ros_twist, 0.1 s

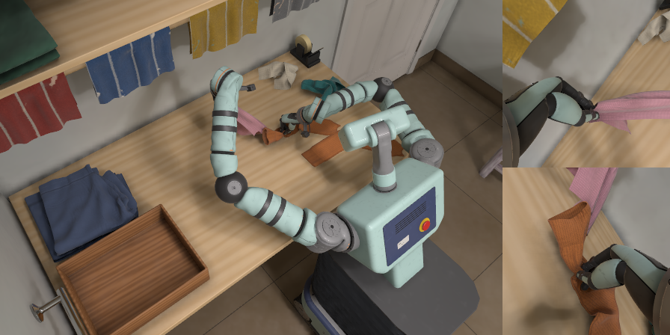R 588 7 815, 2 1 -100, 94 33 2, 0, tips 19 44 101, 20 55 108, 4 31 99. L 684 235 1048, 2 0 -100, -98 19 -2, 0, tips 15 -31 105, 18 -40 105, 4 -35 104. Base. Camera -118 731 2052, 44 -35 -83, -60 -80 2

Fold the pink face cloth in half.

right_twist: {linear: {x: 0.000, y: 0.000, z: 0.000}, angular: {x: 0.00, y: 0.00, z: 0.00}}
right_gripper: {position: 0.000}
right_thumb: {thumb_x: 0.000, thumb_y: 0.000, thumb_z: 0.000}
right_index: {index_x: 0.000, index_y: 0.000, index_z: 0.000}
right_middle: {middle_x: 0.000, middle_y: 0.000, middle_z: 0.000}
left_twist: {linear: {x: 0.090, y: 0.055, z: -0.114}, angular: {x: -0.03, y: -0.07, z: 0.22}}
left_gripper: {position: 0.000}
left_thumb: {thumb_x: 0.000, thumb_y: 0.000, thumb_z: 0.000}
left_index: {index_x: 0.000, index_y: 0.000, index_z: 0.000}
left_middle: {middle_x: 0.000, middle_y: 0.000, middle_z: 0.000}
cmd_vel: {linear: {x: 0.000, y: 0.000}, angular: {z: 0.00}}
